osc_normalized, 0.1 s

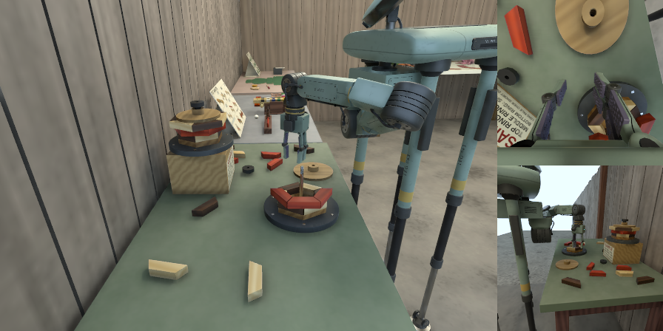R 469 -18 112, 0 1 -100, -62 79 0, 47. Base. Camera 882 895 531, -24 -88 -42, -96 28 -4

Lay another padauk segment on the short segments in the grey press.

[0.017, -0.134, -0.044, -0.003, -0.002, -0.005, 0.21, 0.000, 0.000, 0.000]
